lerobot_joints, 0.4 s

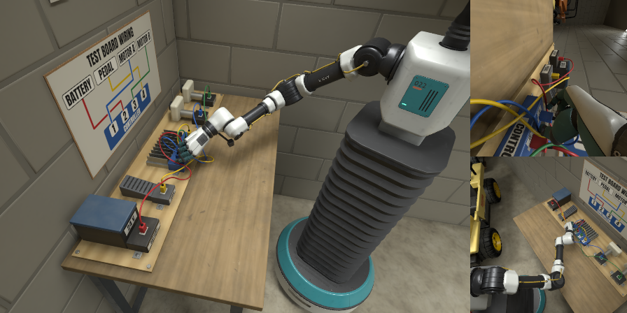R joints -4 49 80 30 -17 -39, 482 -625 71, 44 -66 -61, 86 50 7, 19, tips 14 24 124, 15 74 125, 6 44 71, -10 41 61, -21 39 56. Torso joints 427. Base. Camera 946 -6 782, -58 -44 -68, -64 77 6
{"j1.pos": -3.8, "j2.pos": 49.3, "j3.pos": 79.6, "j4.pos": 29.6, "j5.pos": -16.7, "j6.pos": -38.9, "grip.pos": 20, "thumb_x.pos": 14.2, "thumb_y.pos": 24.4, "thumb_z.pos": 124.0, "index_x.pos": 15.2, "index_y.pos": 74.2, "index_z.pos": 125.4, "middle_x.pos": 6.0, "middle_y.pos": 43.5, "middle_z.pos": 71.4, "ring_x.pos": -10.1, "ring_y.pos": 41.3, "ring_z.pos": 61.3, "little_x.pos": -21.0, "little_y.pos": 38.7, "little_z.pos": 56.3, "t1.pos": 426.9, "forward.pos": 0.0, "left.pos": 0.0, "turn_left.pos": 0.0}

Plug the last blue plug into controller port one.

{"j1.pos": -12.1, "j2.pos": 53.5, "j3.pos": 90.3, "j4.pos": 11.1, "j5.pos": -20.0, "j6.pos": -14.5, "grip.pos": 52, "thumb_x.pos": 16.5, "thumb_y.pos": -0.9, "thumb_z.pos": 122.9, "index_x.pos": 15.1, "index_y.pos": 83.4, "index_z.pos": 125.5, "middle_x.pos": 6.0, "middle_y.pos": 43.6, "middle_z.pos": 74.6, "ring_x.pos": -10.1, "ring_y.pos": 41.2, "ring_z.pos": 64.3, "little_x.pos": -20.9, "little_y.pos": 38.7, "little_z.pos": 58.4, "t1.pos": 427.0, "forward.pos": 0.0, "left.pos": 0.0, "turn_left.pos": 0.0}
